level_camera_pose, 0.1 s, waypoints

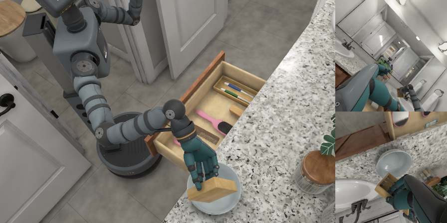R -14 771 234, 8 19 -98, 50 84 21, 0, tips 16 41 124, 22 56 126, 3 53 125, -12 50 122, -28 51 110. L -153 633 950, -11 -4 -99, -96 28 10, 96, tips 15 12 123, 21 -106 124, 4 -106 125, -13 -107 122, -28 -104 102. Camera 1158, -11 84 53, 99 14 0
R496693309508519402550584521000t500500500i500500500m500500500r500500500l500500500 L462658487489496401404528510096t500500500i500500500m500500500r500500500l500500500

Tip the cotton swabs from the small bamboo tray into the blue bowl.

R497693312511499401547588504000t497535481i498477488m501492496r501494497l500501500
